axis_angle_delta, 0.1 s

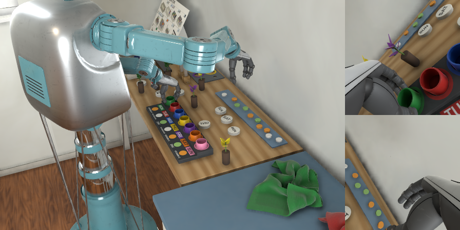R 469 -402 244, 0 0 -100, 100 -9 0, 47, tips 15 16 124, 22 78 125, 4 78 126. L 415 -46 51, 4 13 -99, -96 30 0, 35, tips 16 -21 125, 21 -72 126, 4 -71 125. Base. Camera -688 -1311 983, 56 64 -52, 72 -69 -8

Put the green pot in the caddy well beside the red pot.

right position: 0.0 0.0 0.0; gripper: 4.7; thumb: 0.0 -0.1 0.0; index: 0.0 0.0 0.0; middle: 0.0 0.0 0.0
left position: 0.0 0.0 0.4; gripper: 2.1; thumb: 0.1 -1.0 -0.2; index: 0.0 0.8 -0.1; middle: 0.0 0.2 -0.1
base: 0.0 0.0 0.0
